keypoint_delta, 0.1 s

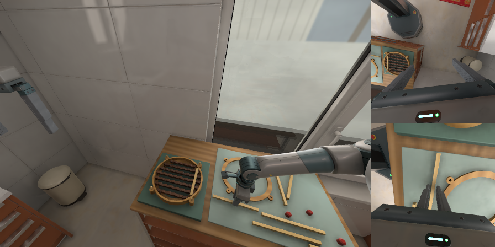R 245 698 314, 0 100 0, 31 0 95, 21. L -453 242 301, 0 100 0, -100 0 -7, 128. Base. Camera 741, 0 59 81, 100 0 0

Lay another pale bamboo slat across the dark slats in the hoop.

R501511500 L500500500 B500500500
